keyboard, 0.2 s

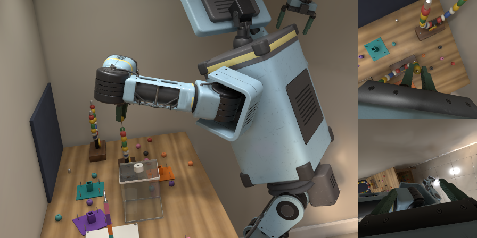R 452 282 1638, -29 94 19, 96 28 8, 110. L -265 549 1428, -23 97 12, 47 0 89, 20. Base. Camera 765, -2 37 93, 100 6 0

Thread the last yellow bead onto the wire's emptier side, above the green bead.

L> r1 z17
